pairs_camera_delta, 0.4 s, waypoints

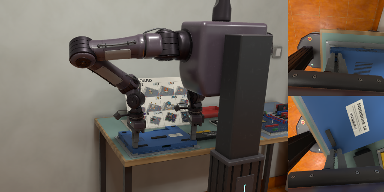R 239 198 1413, -2 97 24, -6 -24 97, 7. L -40 218 1306, -3 97 24, -34 -24 91, 7. Base. Camera 570, 2 -97 -24

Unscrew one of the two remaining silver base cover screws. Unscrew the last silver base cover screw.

R: position x=+0 y=+0 z=+0 rotation rx=+1.0 ry=-41.8 rz=-10.4 grip=+10 | L: position x=+1 y=+0 z=-1 rotation rx=+1.0 ry=-42.0 rz=-10.4 grip=+15 | base forward=+0 left=+0 turn_left=+0.0
